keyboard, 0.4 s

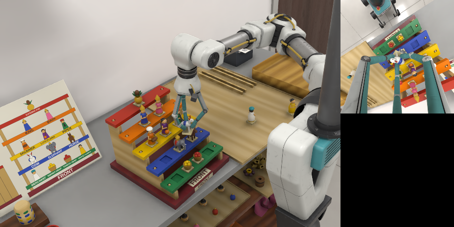R -15 798 1063, -6 100 6, -95 -7 30, 18, tips 0 -15 199, 14 7 198, -14 8 198. Base. Camera 1028, -5 57 82, 100 9 0

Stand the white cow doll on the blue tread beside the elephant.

> a55 f61 s25 i1 e19 j4 x15
